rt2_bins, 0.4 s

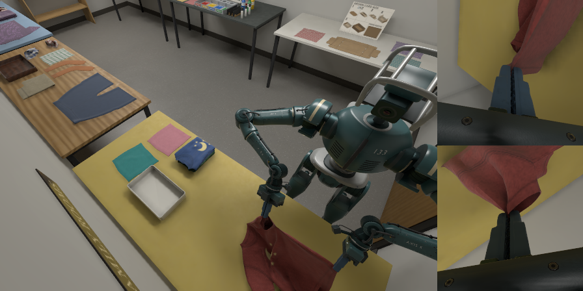R 488 -162 213, 61 21 -77, 15 92 37, 3. L 484 157 212, 64 0 -77, -77 0 -64, 2. Base. Camera 861 -92 1125, -46 -41 -78, -65 76 -2

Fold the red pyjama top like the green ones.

0 97 128 97 124 136 128 255 98 127 97 127 137 128 255 128 128 128
